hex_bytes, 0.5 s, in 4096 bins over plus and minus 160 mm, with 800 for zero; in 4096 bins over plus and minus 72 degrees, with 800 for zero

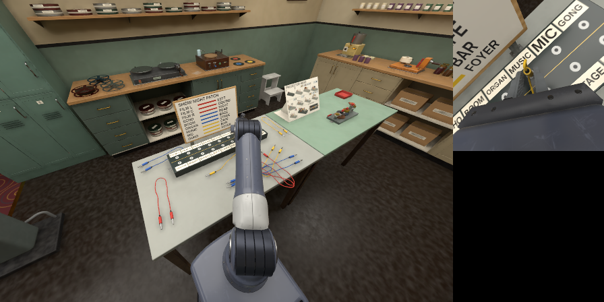R 80 689 880, -4 77 63, 100 1 5, 24. Base. Head -31 45. Camera 762, 0 71 70, 100 0 0

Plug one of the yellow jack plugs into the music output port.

8077CB8076658019F9C94800800800800800
